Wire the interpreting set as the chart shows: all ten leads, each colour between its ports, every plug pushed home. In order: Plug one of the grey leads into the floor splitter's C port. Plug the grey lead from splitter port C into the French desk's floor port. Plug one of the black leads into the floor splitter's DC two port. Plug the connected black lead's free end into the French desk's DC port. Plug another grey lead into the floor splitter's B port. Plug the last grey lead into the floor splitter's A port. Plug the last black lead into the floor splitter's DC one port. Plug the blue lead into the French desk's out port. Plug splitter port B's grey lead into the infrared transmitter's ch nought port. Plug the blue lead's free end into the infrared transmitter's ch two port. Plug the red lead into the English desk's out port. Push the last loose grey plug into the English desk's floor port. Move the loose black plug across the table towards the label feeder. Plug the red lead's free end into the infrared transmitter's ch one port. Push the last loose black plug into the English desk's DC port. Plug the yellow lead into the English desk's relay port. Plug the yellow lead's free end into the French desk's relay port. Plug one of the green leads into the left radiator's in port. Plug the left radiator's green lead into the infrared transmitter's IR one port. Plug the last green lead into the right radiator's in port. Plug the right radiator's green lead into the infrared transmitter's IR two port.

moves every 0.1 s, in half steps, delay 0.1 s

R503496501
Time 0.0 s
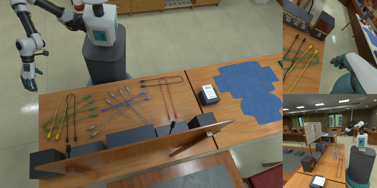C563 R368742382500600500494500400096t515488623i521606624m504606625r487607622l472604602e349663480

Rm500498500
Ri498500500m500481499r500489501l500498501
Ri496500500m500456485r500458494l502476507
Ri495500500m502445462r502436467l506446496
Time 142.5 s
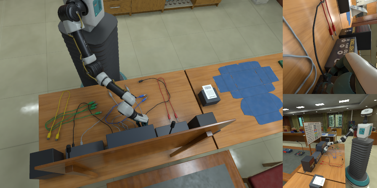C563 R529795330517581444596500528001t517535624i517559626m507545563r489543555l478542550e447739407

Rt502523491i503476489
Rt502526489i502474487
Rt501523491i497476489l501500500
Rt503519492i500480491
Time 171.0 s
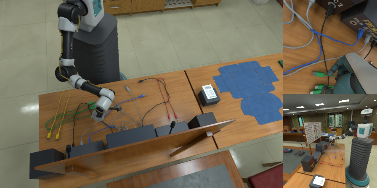C563 R457784355475571565489565425014t515526624i515568625m506543574r490540566l479539559e410734395

R518502520526468488500
R516502521525468487500
R518502520524468485500
R516504521523468483500
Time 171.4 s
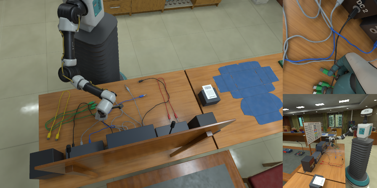C563 R460785358467564570508576435014t515526624i515568625m506543574r490540566l479539559e414735395

R517502523523468483500
R516502521523468483500
R516502521522468481500
R516502521521468480500
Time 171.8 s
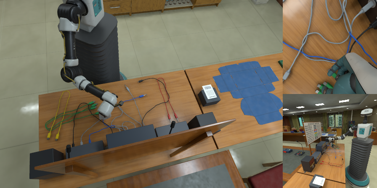C563 R463786362459557571529582451014t515526624i515568625m506543574r490540566l479539559e417735396

R516502521518468479500
R517500523518468479500
R517500523519468476500
R514500522519468476500
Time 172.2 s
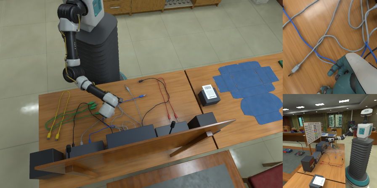C563 R466787366451554568552581472014t515526624i515568625m506543574r490540566l479539559e420736396

R514500522516470475500
R514500522516470475500
R514500522515470473500
R514500522517470473500
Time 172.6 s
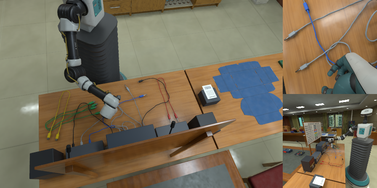C563 R468787369447555565566574490014t515526624i515568625m506543574r490540566l479539559e422736396

R514500522514470472500
R514500522514472472500
R514500522513472470500
R514498522513472470500
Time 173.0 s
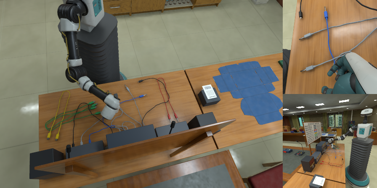C563 R471788372446559560579561511014t515526624i515568625m506543574r490540566l479539559e423736397

R512498521512472468500
R512498521511472469500
R512500521510474467500
R512498521510474467500
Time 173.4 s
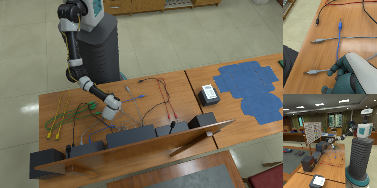C563 R473789375448566555586542530014t515526624i515568625m506543574r490540566l479539559e423737397

R512498521511474466500
R512498521510476467500
R512500521509476466500
R509500520509476466500
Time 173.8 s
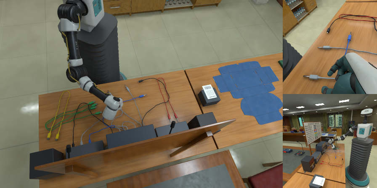C563 R476789379455573551586521546014t515526624i515568625m506543574r490540566l479539559e423737397

R509498520510476467500
R507498517508480473500
R508498514506486481500
R505498509503492489500
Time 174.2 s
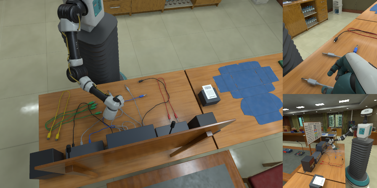C563 R478790382462578549581503558014t515526624i515568625m506543574r490540566l479539559e424737398

R503496505502496495500
R499496503
hold
hold
hold
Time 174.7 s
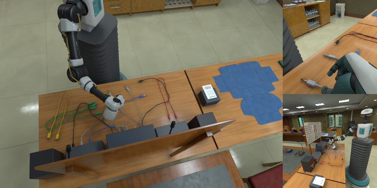C563 R478790382463579549580500560014t515526624i515568625m506543574r490540566l479539559e424737398

hold
hold
R497496504
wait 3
R492508518500502500500
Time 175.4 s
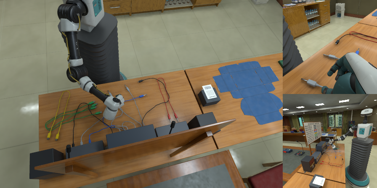C563 R478790382463579549580500560014t515526624i515568625m506543574r490540566l479539559e424737398

R482520533500504500500
R468534554500506500500
R464540559500506500500
R469546551
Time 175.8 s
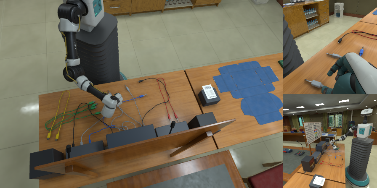C563 R473796390465579550582500557014t515526624i515568625m506543574r490540566l479539559e414740401

R480548534
R493544515500502500500
R499536507
R501520502
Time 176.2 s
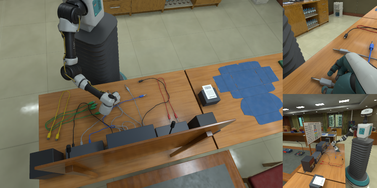C563 R470805394465579551583500556014t515526624i515568625m506543574r490540566l479539559e413743405

hold
hold
Rt500504499i501496499
Rt500509498i501490498m500501498r500501498l500500498
Rt501514496i502486496m500500497r500500497l501500497
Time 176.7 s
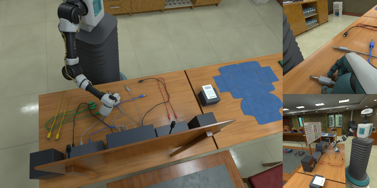C563 R470805394465579551583500556012t516528624i516566625m506543574r490540566l479539559e414743405

Rt500511497m500500497r500500497
R501496502t500504499i500496499m500500497r500500497l501501497
Rt500500501i500500501m500500497r500500497
Rt500499501i499502501m500500497r500500497l500500498
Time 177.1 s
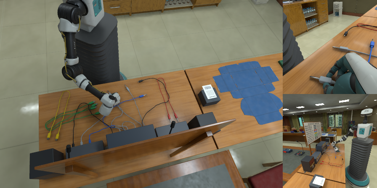C563 R470806394465579551583500556003t515534622i516559623m506543570r490540562l479540556e414743405

Rt500501500i500499500m500500497r500501498l500500498
Rt500502500l500501498
Rm500501498l500501499
Rr499501499
R501494502t500504499i500496499
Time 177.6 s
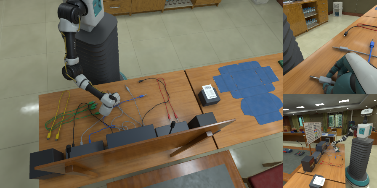C563 R470805394465579551583500556004t515533623i516560624m506544566r490541559l479541553e414743405

R501478502t501508498i501492498
R499460503t501511497i502490497m500500499r500501499l500501499
R499442503t501511497i502489497m500500498r500501498
R499434503t501511497l500501498
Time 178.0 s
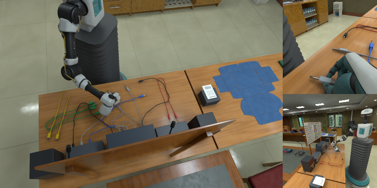C563 R470800394465579551583500556002t515535623i517559624m506544565r490542558l478541552e410741403

R501438502i501488496r500501498
R501452502t501512497m500501499
R501472502t501512496
hold
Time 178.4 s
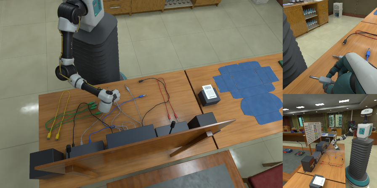C563 R470791394465579551583500556002t515535624i516559625m507545563r490543556l478542551e406738399

hold
hold
hold
hold
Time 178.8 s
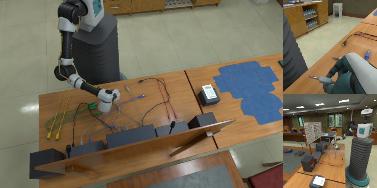C563 R470791394465579551583500556002t515535623i516559625m507545563r490543556l478542551e406737399

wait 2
B503501495
B512505481
R503498501 B523509465
B530512456
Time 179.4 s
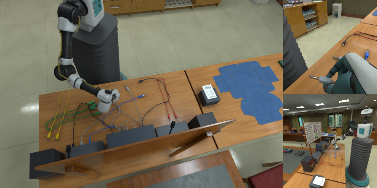C563 R469790393467579552585500553002t515535623i516559625m507545563r490543556l478542551e406738401

B527511460
B517507474
hold
hold
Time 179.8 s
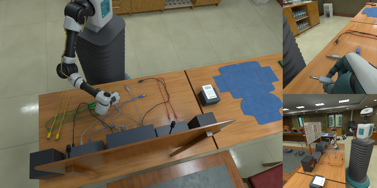C563 R472791389471578555589501545002t515535623i516559625m507545563r490543556l478542551e407737403

hold
hold
hold
hold
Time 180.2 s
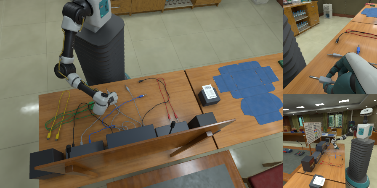C563 R469791389472579555589500545002t515535623i516559625m507545563r490543556l478542551e406738403

hold
hold
hold
hold
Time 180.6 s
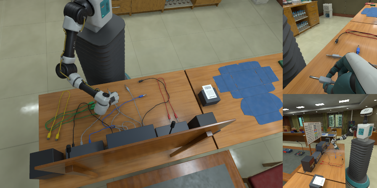C563 R470791389472579555589500545002t515535623i516559625m507545563r490543556l478542551e407738403

hold
hold
hold
hold
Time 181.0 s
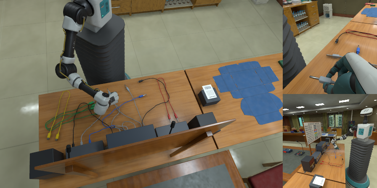C563 R470791389472579555589500545002t515535623i516559625m507545563r490543556l478542551e406738403

R504494498500508500500
R506492494500518500500
R510488490500528500500
R511486487500536500500
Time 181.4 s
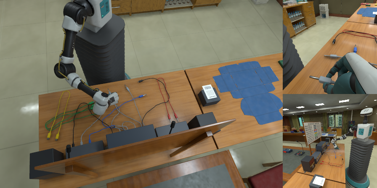C563 R471790388477579557593500536002t515535623i516559625m507545563r490543556l478542551e403736402

R513484486500542500500
R512484484500544500500
R515484485500544500500
R515484485500546500500t502515495i503485495
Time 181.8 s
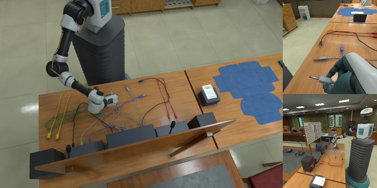C563 R474787385493579562600500510002t515535623i516559625m507545563r490543556l478542551e394728400

R515484485499546498500t501514495i502486495
R515484485499546498500
R515484485500544500500t502512496i502488496
R515484485500544500500t502515495i503485494
